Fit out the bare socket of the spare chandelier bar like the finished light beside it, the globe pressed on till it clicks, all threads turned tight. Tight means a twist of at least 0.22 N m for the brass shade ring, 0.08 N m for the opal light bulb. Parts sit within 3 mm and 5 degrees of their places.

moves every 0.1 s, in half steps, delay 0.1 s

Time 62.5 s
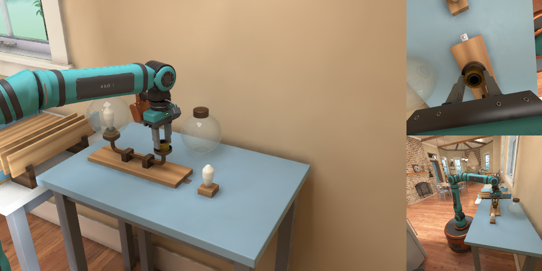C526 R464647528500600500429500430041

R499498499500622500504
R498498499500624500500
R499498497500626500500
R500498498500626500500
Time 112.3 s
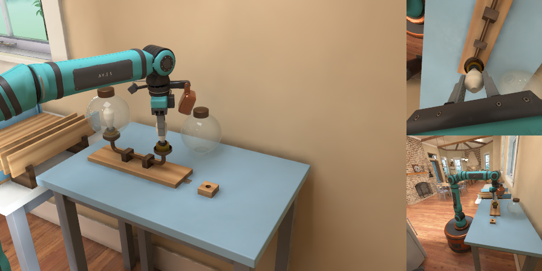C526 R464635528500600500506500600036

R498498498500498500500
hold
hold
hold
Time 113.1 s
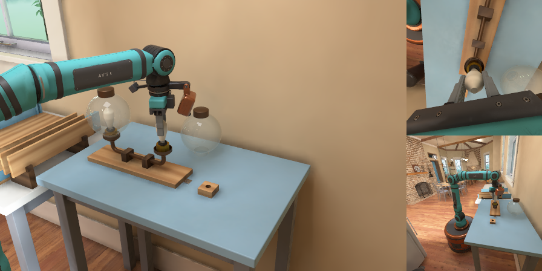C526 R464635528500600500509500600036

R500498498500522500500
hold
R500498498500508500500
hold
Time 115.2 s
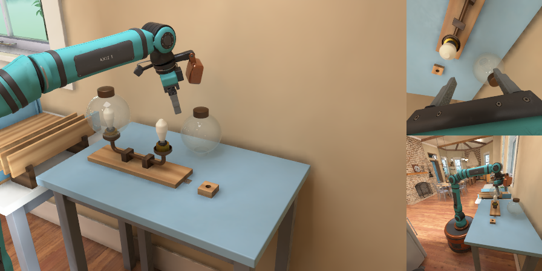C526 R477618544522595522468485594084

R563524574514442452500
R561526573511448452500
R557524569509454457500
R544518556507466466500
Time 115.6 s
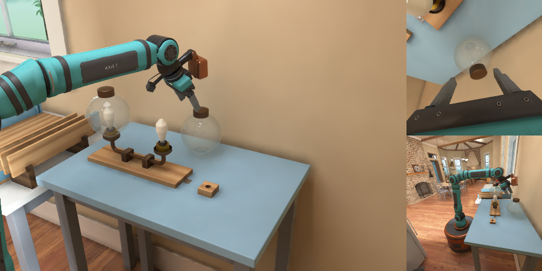C526 R488623558537585538436493577084

R532512540504478477500
R516506521502490486500
hold
hold
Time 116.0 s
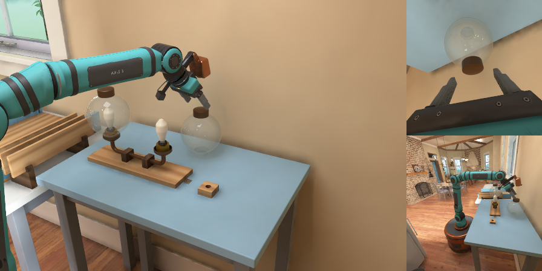C526 R493625563542580543429500570084

hold
hold
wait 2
R503510500500498500500
R508522503
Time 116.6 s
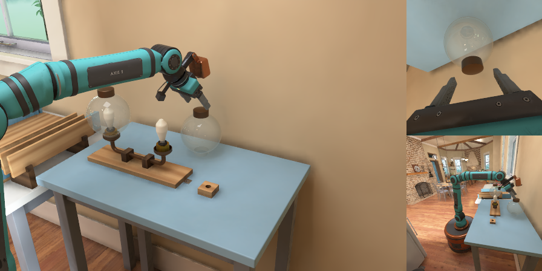C526 R493625563542580544429500570084

R513538507499498501500
R513542510
R510536507
R506524503
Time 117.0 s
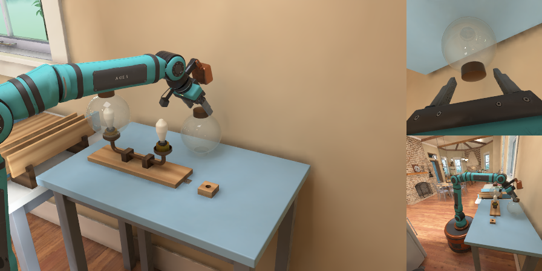C526 R495633565541580543428500569084

R503510500
hold
hold
hold
hold
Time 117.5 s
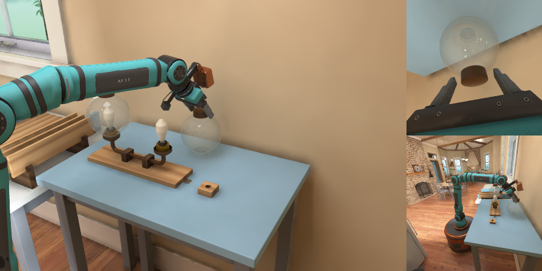C526 R496634566541580543428500569084

R497498497500500500460
R497498497500500500460
R499496499500500500472
R499496499
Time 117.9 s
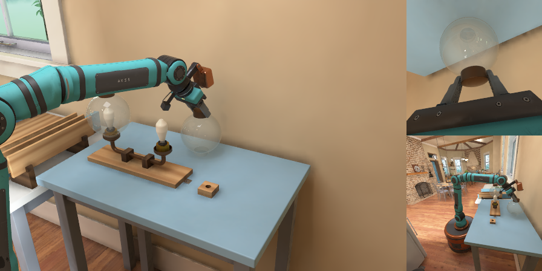C526 R496634566541580543428500569055

hold
hold
R500488497
R500476497
R499452496
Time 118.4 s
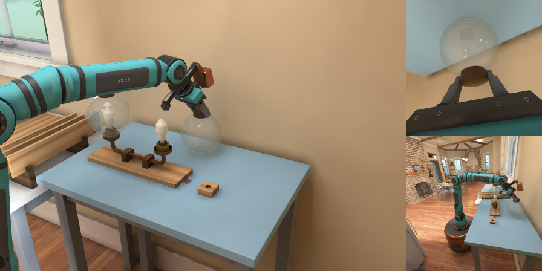C526 R496634566541580543428500569055

R497426494
R496398493
R495382491
R490372487501502499500
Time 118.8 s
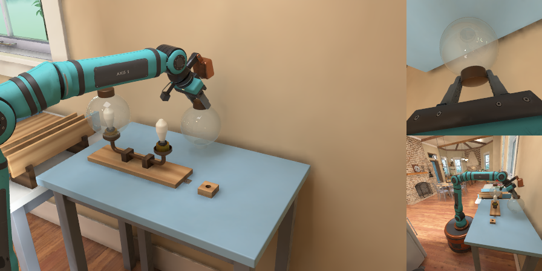C526 R496621565541581543428500569055

R485370481
R478370474
R474374467
R464382457
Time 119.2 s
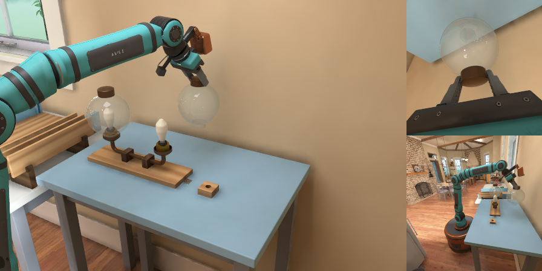C526 R492597561541581543429500570055

R454392444501502499500
R440410430
R430430417
R424452409
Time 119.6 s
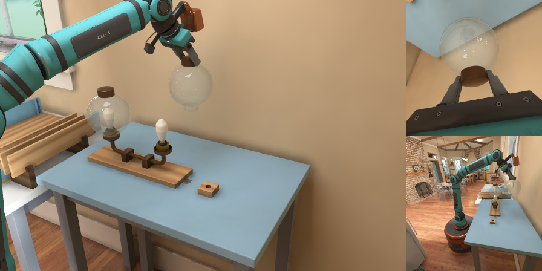C526 R483581550542580542429500571055

R421466404
R422478408500502500500
R428488414
R442500431
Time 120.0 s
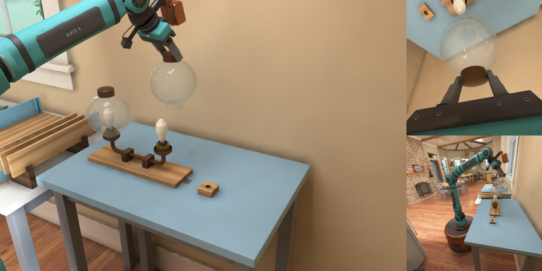C526 R471577536542580542429500571055

R462512454
R479514476
R491510492
hold
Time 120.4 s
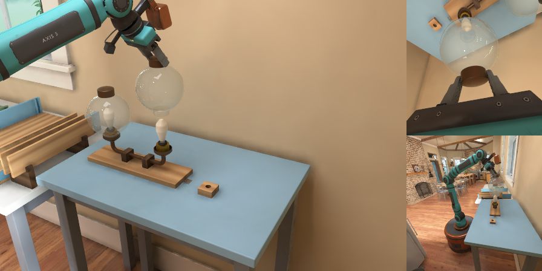C526 R465579529542580542430500571055

R497496497
hold
hold
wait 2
R497508497
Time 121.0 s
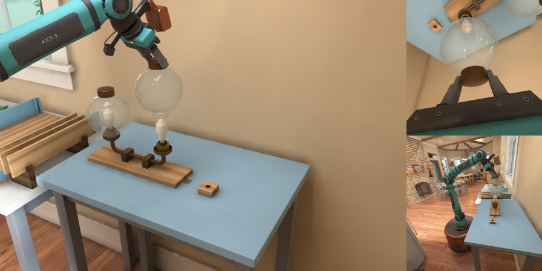C526 R465579529542580542430500571055

R499522499
R499538499
R497548497
R497556497
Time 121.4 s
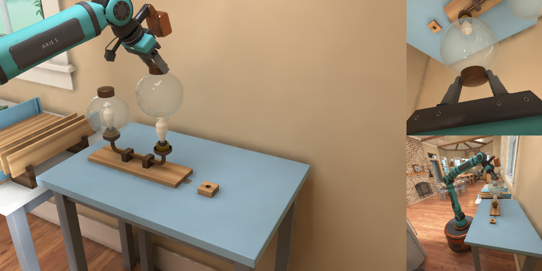C526 R465586529542580542430500571055

R497558497
R497560497
R497558497
R497548497
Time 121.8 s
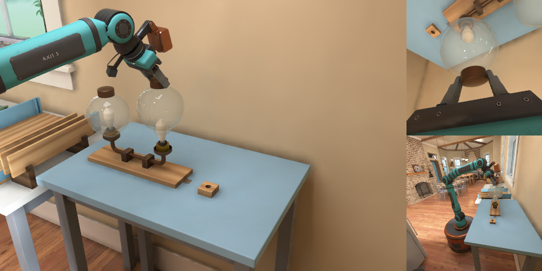C526 R465597529543580542430500571055

R497536497
R497520497
hold
hold
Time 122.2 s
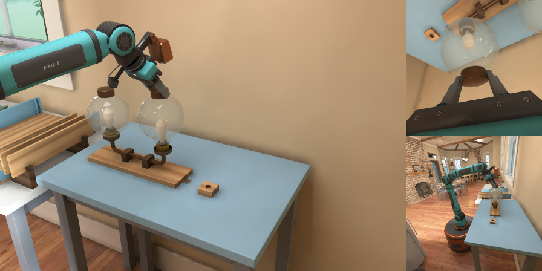C526 R465603529542580542430500571055

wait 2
R497498497
R497500497
R497502497
R497504497
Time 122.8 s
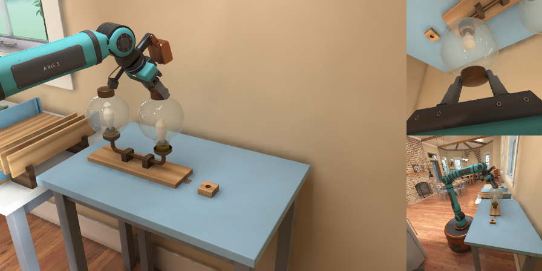C526 R464603529542580542430500571055

R497506497
R497506497
R499506499
R499508499
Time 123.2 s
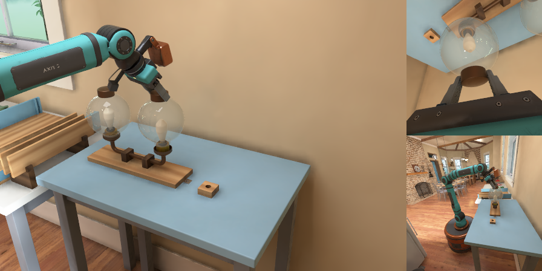C526 R464605529542580542430500571055

R499508499
R497508497
R497506497
R497506497
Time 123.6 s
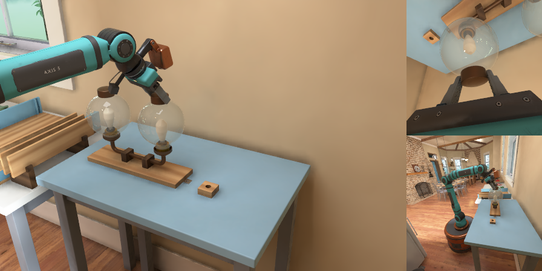C526 R464607529542580542430500571055

R499506499
R499508499
R497506497
R497502497
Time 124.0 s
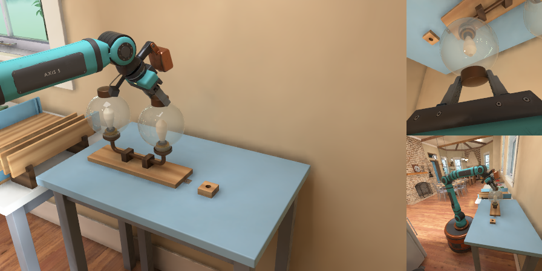C526 R465609529542580542430500571055

hold
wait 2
R497498497
R499500496
R499502496
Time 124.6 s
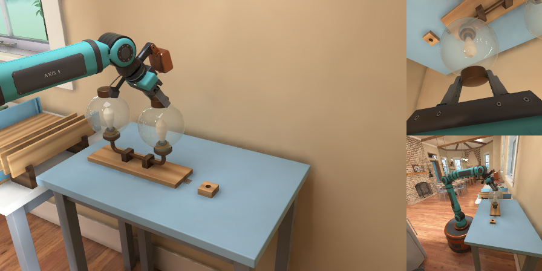C526 R464610529542580542430500571055

R499504499
R499506499
R500506500
R500510500
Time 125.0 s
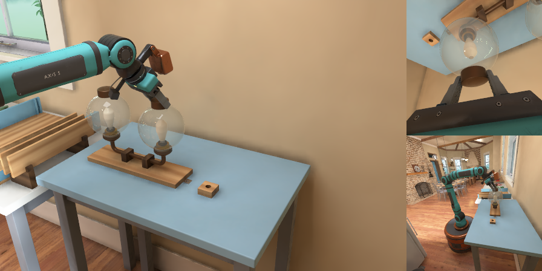C526 R464611528542580542430500571055

R501514501
R501518501
R501520501
hold
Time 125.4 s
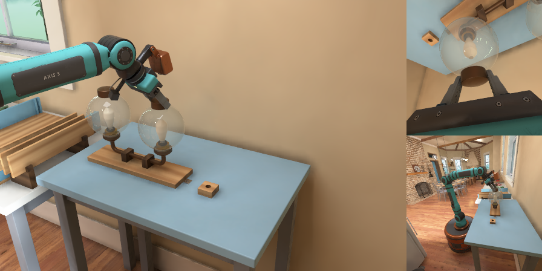C526 R465611529543579543430500571055

hold
R500510500
R499502499
R499496499
R497492497
hold
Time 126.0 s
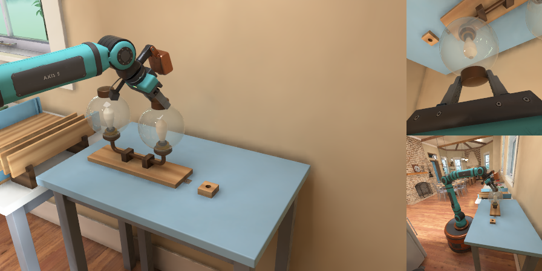C526 R465611529543580542430500571055

hold
hold
R497494497500500500517
hold
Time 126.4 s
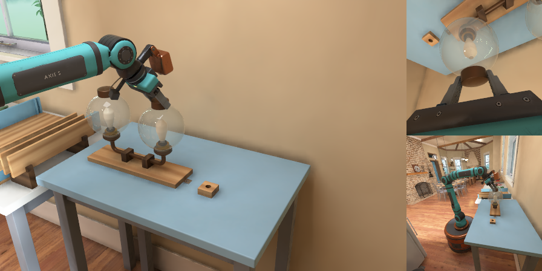C526 R464611529542580542430500571068

hold
hold
R499492499
R499480499
R497462497500500500504
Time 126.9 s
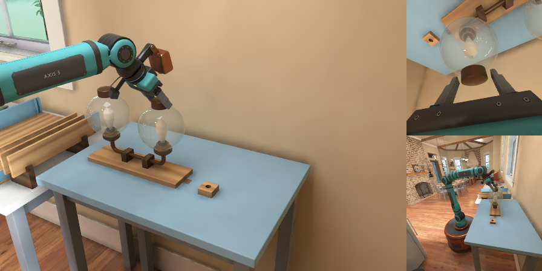C526 R464609529542580542430500571072

R494446494
R484432485500500500514
R469422469
R456424456
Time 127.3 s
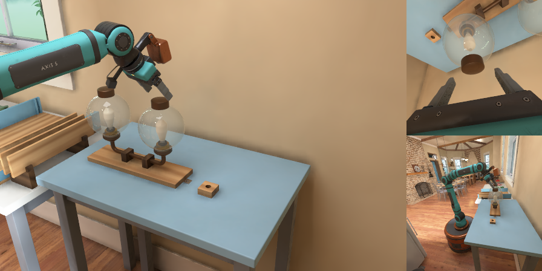C526 R461597525542580542430500571090

R452434452
R457450458
R469466469
R480478480
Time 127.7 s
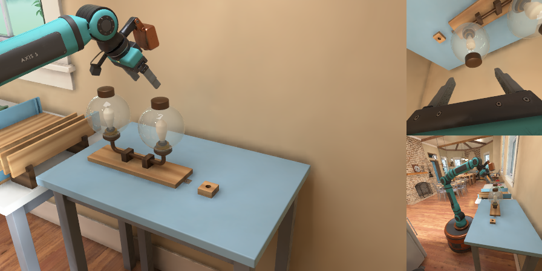C526 R455589519542580542430500571090

R489488489
hold
hold
hold
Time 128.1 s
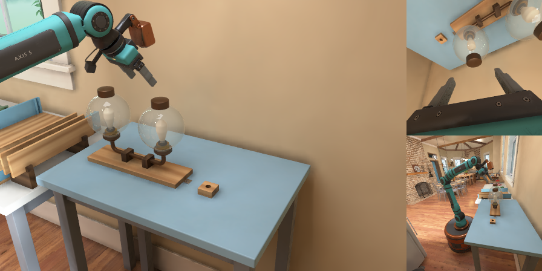C526 R454588518542580542430500571090

hold
hold
hold
hold
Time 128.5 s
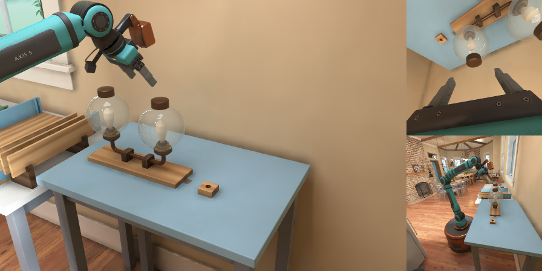C526 R454588518542580542430500571090

hold
hold
hold
hold
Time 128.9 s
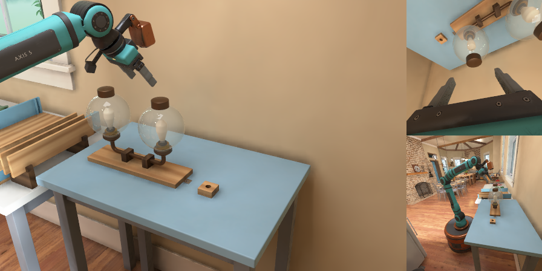C526 R454588518542580542430500571090

done
